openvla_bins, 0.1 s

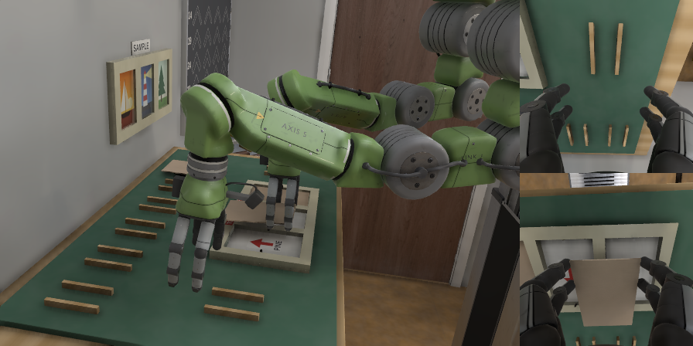R 49 82 971, -4 94 35, -17 34 -93, 97, tips 18 -57 147, 18 55 147, -18 55 147, -18 -57 147. L -101 138 736, -14 92 36, -15 34 -93, 108, tips 18 62 147, 18 -61 147, -18 -62 147, -18 62 147. Base. Camera 489, 7 -93 -35

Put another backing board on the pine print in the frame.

131 132 120 128 128 127 166 128 128 128 128 128 128 128 128 128 128 128 128 128 128 128 128 128 128 217 128 128 128 128 128 128 128 128 128 128 128 128 128 128 128
